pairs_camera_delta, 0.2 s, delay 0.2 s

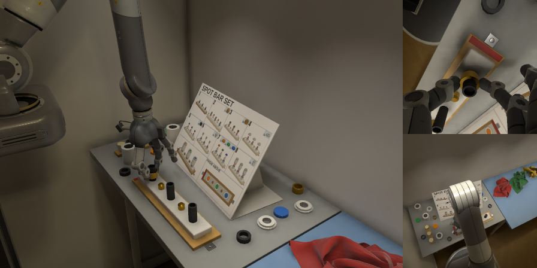R -158 112 1114, 8 91 41, 43 -40 81, 30, tips 0 -28 175, 30 95 176, 0 25 178, -30 94 176. Camera 664, -2 -90 -45

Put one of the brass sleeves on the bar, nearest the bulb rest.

position x=-1 y=+9 z=+5 rotation rx=+0.0 ry=+0.0 rz=-0.1 grip=-15 thumb thumb_x=+0 thumb_y=+12 thumb_z=-4 index index_x=+0 index_y=+0 index_z=+0 middle middle_x=+0 middle_y=-17 middle_z=-6 ring ring_x=+0 ring_y=+0 ring_z=+0
